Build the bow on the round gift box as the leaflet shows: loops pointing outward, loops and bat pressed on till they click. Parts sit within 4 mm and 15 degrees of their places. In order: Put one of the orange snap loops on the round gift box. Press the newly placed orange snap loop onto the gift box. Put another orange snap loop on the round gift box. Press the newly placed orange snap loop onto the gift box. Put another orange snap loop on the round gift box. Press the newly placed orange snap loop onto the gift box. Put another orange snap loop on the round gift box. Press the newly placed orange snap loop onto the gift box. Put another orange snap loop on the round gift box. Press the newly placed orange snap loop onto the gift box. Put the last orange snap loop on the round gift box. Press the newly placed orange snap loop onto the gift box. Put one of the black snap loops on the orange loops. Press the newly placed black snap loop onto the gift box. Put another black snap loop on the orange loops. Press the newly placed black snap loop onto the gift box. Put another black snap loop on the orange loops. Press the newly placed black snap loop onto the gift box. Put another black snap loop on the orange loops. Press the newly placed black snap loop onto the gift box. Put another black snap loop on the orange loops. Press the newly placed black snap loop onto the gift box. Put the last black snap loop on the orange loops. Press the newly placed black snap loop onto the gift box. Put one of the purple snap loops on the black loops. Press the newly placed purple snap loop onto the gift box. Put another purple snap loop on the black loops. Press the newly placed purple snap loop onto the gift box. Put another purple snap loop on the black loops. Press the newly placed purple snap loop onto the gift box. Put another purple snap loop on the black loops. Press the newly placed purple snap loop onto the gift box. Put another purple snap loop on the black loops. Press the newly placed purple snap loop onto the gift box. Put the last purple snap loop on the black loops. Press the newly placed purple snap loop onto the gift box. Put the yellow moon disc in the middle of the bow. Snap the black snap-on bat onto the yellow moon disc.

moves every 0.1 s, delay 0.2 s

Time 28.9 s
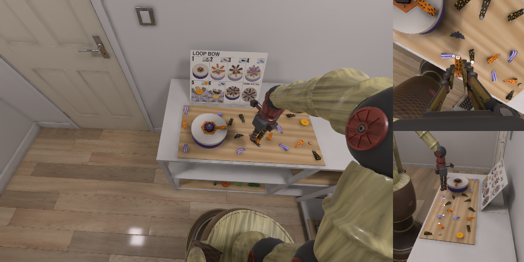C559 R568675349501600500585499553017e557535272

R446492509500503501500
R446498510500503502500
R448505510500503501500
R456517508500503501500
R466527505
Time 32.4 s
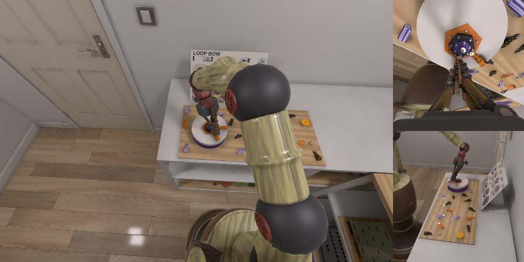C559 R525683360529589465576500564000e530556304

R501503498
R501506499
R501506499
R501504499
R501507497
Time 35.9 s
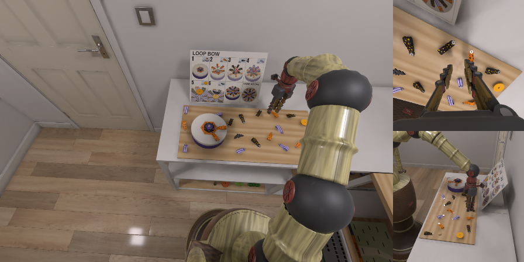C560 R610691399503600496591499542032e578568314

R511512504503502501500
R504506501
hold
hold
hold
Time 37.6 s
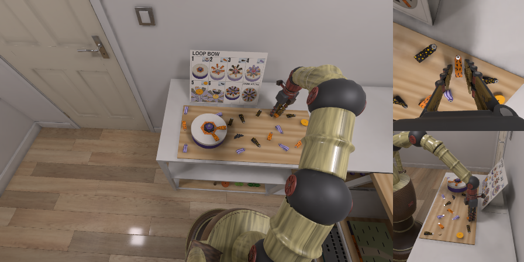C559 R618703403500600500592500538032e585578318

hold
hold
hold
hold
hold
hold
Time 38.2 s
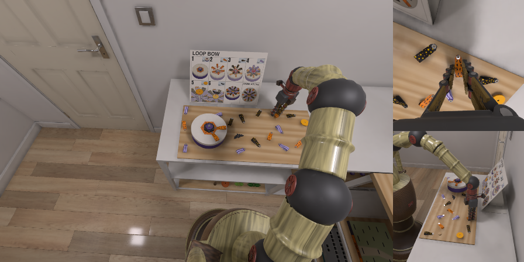C559 R618703403500600500592500538019e585578318

R501498499500500500492
hold
hold
hold
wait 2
R500498499500500500504
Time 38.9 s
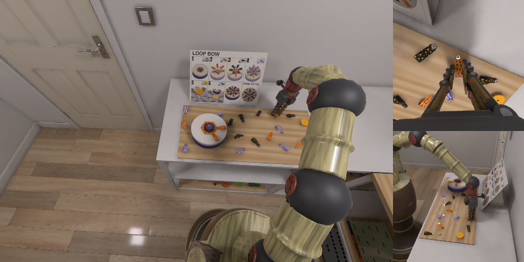C560 R618703403500600500592500538018e585578319

hold
hold
R498487498500498500500
R495475497500495500500
R485464496501485500500
R473463493500475500500
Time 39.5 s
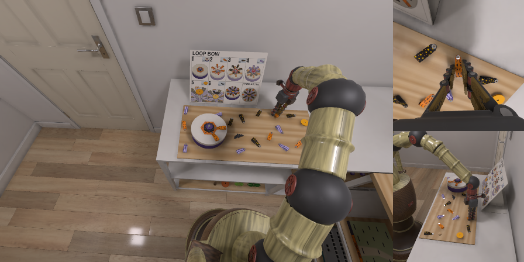C560 R617700403500600500592500540017e584575317

R462465491500469500500
R455469490499467500500
R451473488499466500500
R449476488499466501500
R448480488499466501500
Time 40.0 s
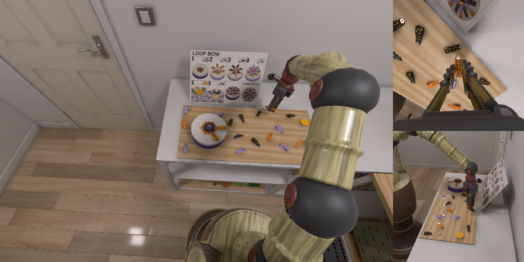C559 R601684399501600501563499578017e573561309

R448482488499466501500
R447484487499466500500
R447484487500466501500
R446487487500466501500
R446489488499466501500
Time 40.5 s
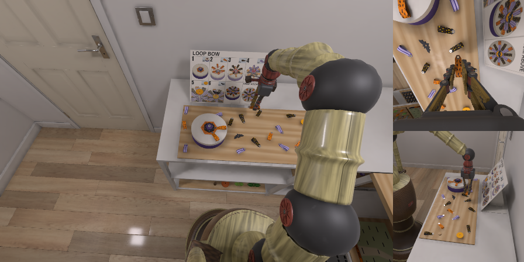C559 R576675394501600500513500599017e562553303

R445492487499466500500
R446495487500466500500
R446500487500466501500
R448505488500466501500
R455516490500468501500
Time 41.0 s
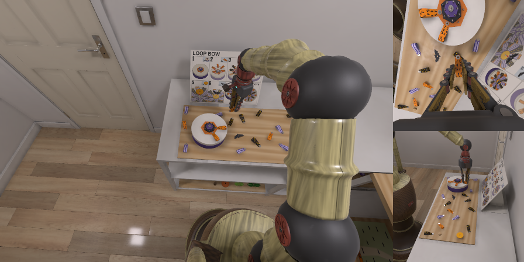C559 R546671388501600501448500586017e548547296

R465525492500472501500
R481527495500483501500
R493522497500493501500
R500513498
R501506498
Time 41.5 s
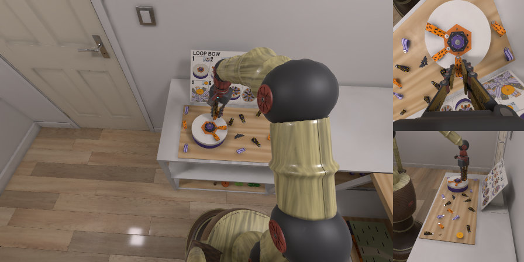C559 R529680384500600500417500555017e542550298

hold
hold
hold
hold
R500502499
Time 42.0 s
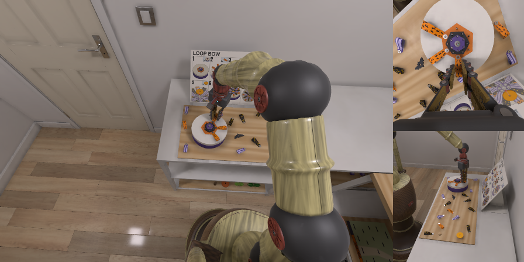C559 R528684384500600500416499554017e542551300

R500505499
R500507499
R501507499500500500510
R501504498500500500508
hold
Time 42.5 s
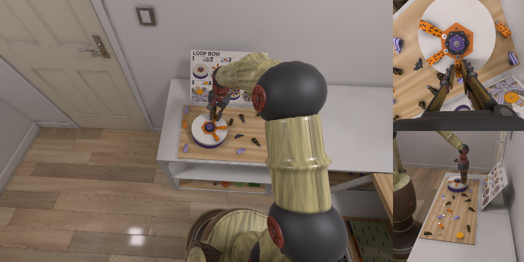C559 R528687384500600500416500554017e541553301

hold
hold
hold
R500496499501500499500
R500487497506500496500
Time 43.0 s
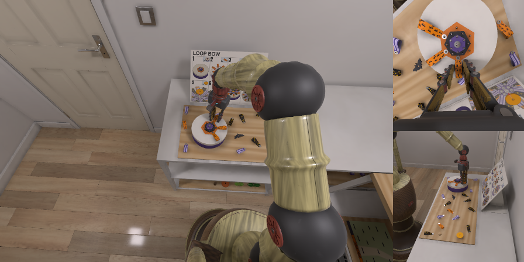C559 R528688384500600500416500554025e541553302

R500479495511500493475
R499478493515500491500
R499486493516500489500
R498496495516501489500e487492484
R498502497516500490500e488499489
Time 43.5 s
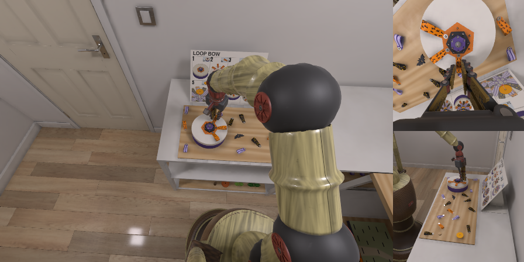C559 R528681382512597519416500554007e538546291

R498505497514500492500
R499507496510500493500
R499502497506500496500
R500500498
hold
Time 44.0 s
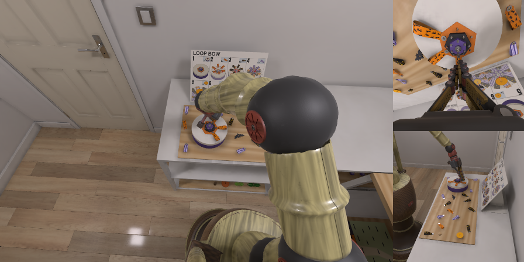C559 R527684381525589538416500554000e534546285

hold
R501502499
R501505499
R501506498
R501505497
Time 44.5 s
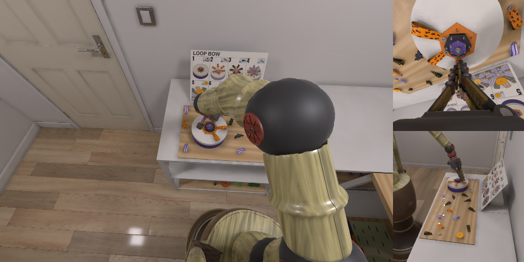C559 R527685381525589538416500554000e534547286

R501508495
R502513493
R502513493
R502513493
hold
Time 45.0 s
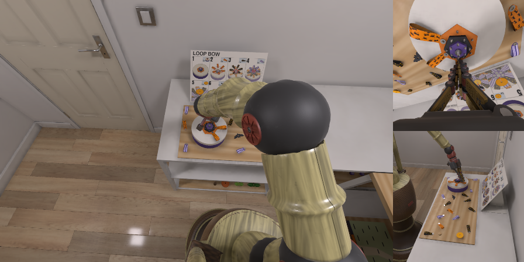C559 R526686382524588540416499554000e533548287

hold
R502505496498500500532
R501495499
R502479499
R506463498
R517456494499502501500
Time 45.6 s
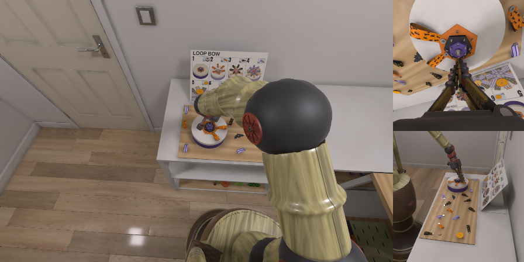C559 R527685381524589538416500554000e534547286

R529462491497503503500
R541474490496504505500
R550486489495504505500
R555496487495504504500
R555501487496504504500
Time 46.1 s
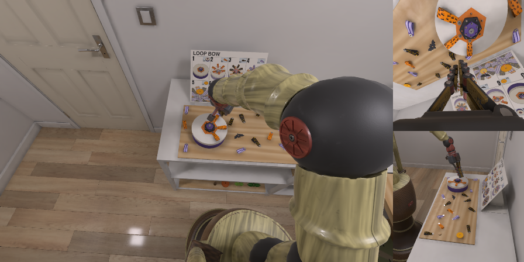C559 R540668378521592534418497558005e542538276

R554506486496504504500
R554508486496504504500
R554510487495504503500
R554512487495504503500
R553514487495504503500
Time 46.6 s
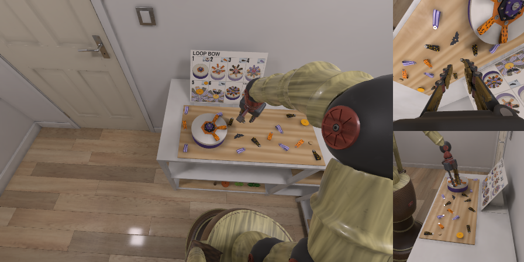C559 R567671372515595526423495563032e553536275

R553514487496504503500
R553515486496505503500
R553515486496505503500
R552516486495504503500
R552517487495504503500
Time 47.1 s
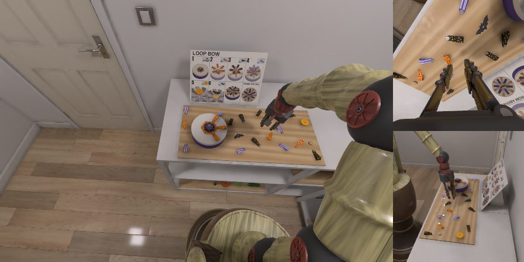C559 R596680365509598516428496570032e567540281

R551518488495504503500
R551518487495504503500
R552518487495504503500
R550518487496505502500
R545516489496504502500
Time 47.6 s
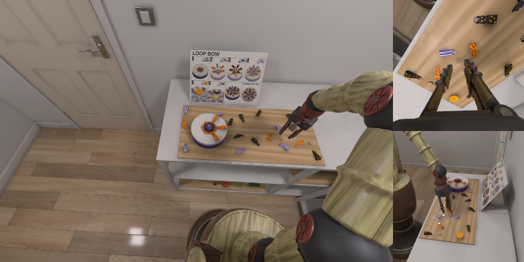C559 R620689360504600507433497574032e580546287

R537514490496503501500
R527510493497502501500
R517506495498502500500
R508501497
hold
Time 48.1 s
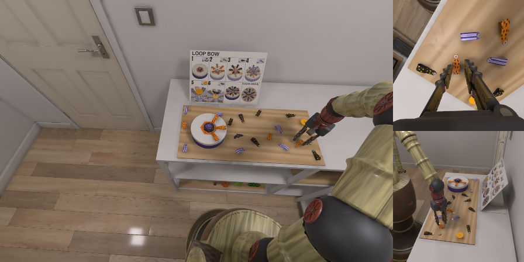C559 R639697355499600500437499578032e594555292

hold
R499499500
R499500500
R499505500500499500500
R498510500
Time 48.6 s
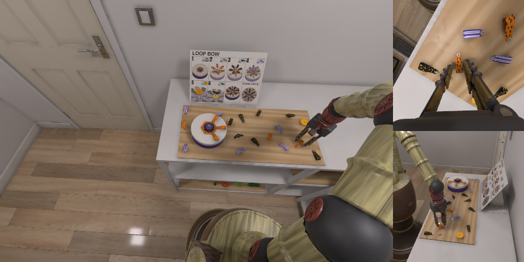C559 R641698355500600500438500578032e595556292

R498512499500499500500
R499509500
R499504499
hold
hold
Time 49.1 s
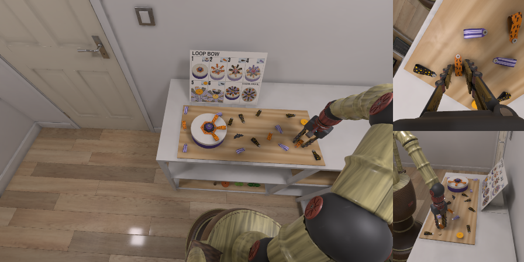C559 R640703355500600500437500578032e596559294

R499499499500500500481
hold
hold
hold
hold
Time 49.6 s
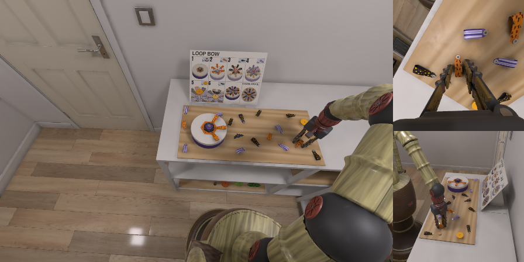C559 R640703355500600500437500578031e596559294

hold
hold
hold
R499498499501500500492
hold
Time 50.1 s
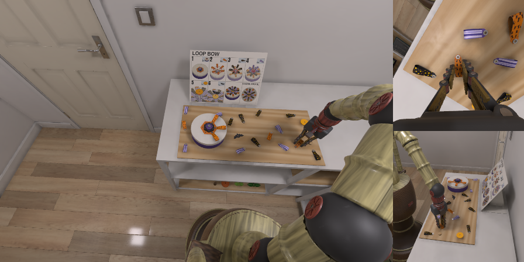C559 R640703355500600500437500578018e596559294

hold
hold
hold
hold
hold
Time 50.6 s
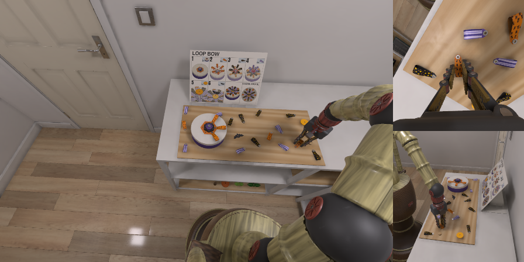C559 R640703355500600500437499578018e596559294

R500498499500500500504
R500497499
R498487500500499500500
R494475501500497500500
R484465503500493500500
R472462505500489500500
R460465508499485500500
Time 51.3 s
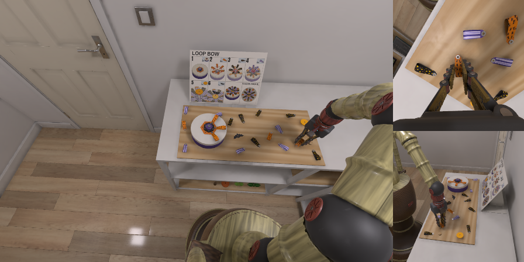C559 R639699355500600500436499576017e594556292

R452470511499484500500
R447476512499484500500
R446479513500484501500
R445482512500484501500
R445483512500484501500
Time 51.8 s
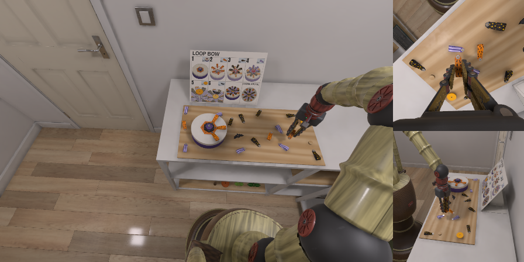C559 R620683360501600500419501558017e581546288

R445485511500484501500
R445486512500484501500
R445488512500484501500
R445489512500484501500
R444490512501484501500
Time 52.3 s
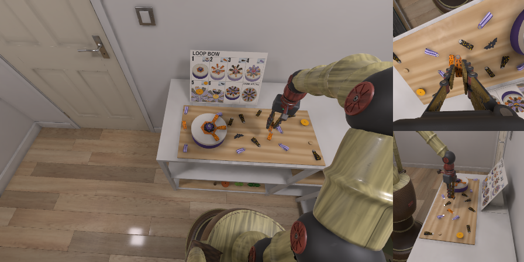C559 R592675366501600500406501533017e568541286

R444491513501484501500
R444492513500484501500
R445494512500484501500
R445496512500485501500
R444497512500484501500
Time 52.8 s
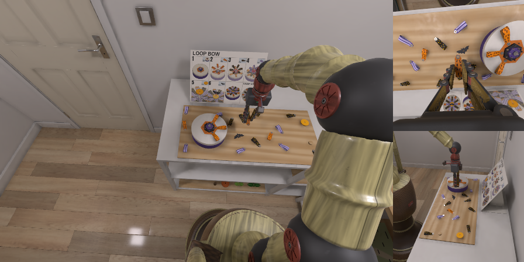C559 R563670373501600500400501505017e556540287

R444498513500484501500
R444501512500484501500
R445504512501484501500
R446510511501484501500
R453518510501485501500
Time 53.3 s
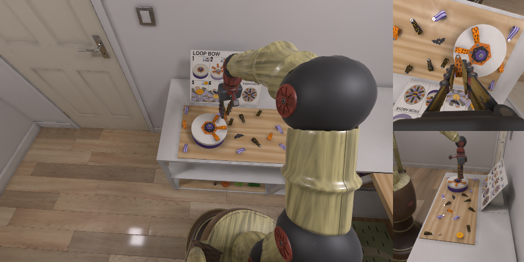C559 R531670380501600499403501474017e542544293

R463524508500487501500
R479526505500492501500
R491522502
R499514499
R501506498501500501500
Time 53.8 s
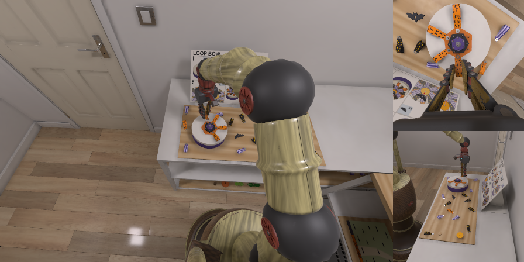C559 R513681385501600499411501454017e535552301

hold
hold
hold
R501502499
R501505499
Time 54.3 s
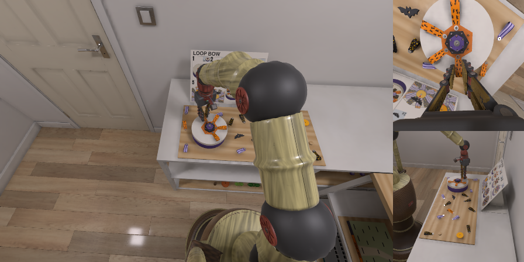C559 R512684385500600500411500454017e534553301

R501507499
R501506500500500500510
R501504499500500500508
hold
hold
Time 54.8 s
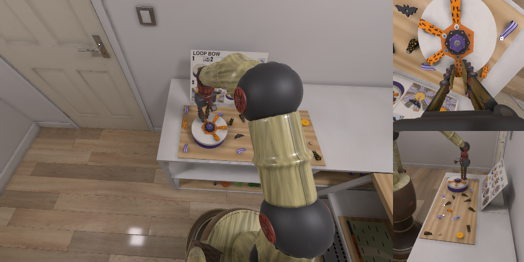C559 R512687385500600500411500454017e534554303

hold
hold
R501496498502500501500
R503487496506500503500
R504478494511500506475
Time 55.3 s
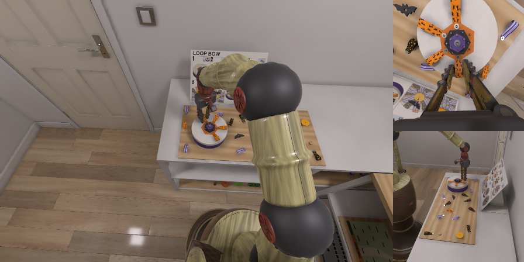C559 R512688385500600500411500454025e534555303

R504478494516500508500
R503486494517500509500
R502496495517500509500
R502501497517500509500
R502505496514500507500e506498490
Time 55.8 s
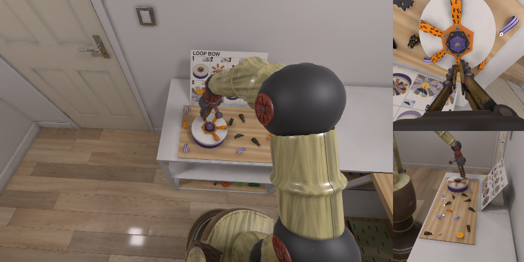C559 R513681383488597523411500454002e539545291

R503505497511500505500e504501496
R502503498506500503500e502503500
hold
R500497499
hold
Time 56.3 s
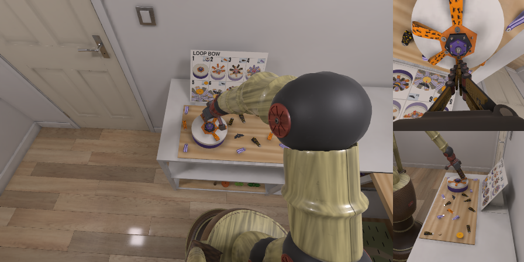C559 R514683382479589541411500455000e542544285

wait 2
R501502498
R501506498
R501507497
R501505497
R501509495
